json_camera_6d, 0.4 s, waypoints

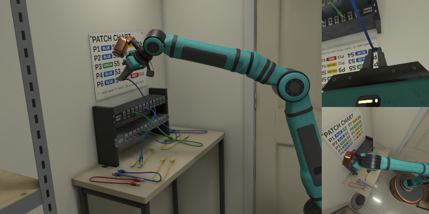R -162 -128 1392, -63 55 55, -52 23 -82, 13. Camera 599, -6 -97 -23
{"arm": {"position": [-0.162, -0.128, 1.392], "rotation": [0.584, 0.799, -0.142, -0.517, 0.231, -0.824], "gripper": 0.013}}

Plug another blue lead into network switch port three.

{"arm": {"position": [-0.128, 0.006, 1.435], "rotation": [0.566, 0.812, -0.139, -0.532, 0.231, -0.814], "gripper": 0.000}}
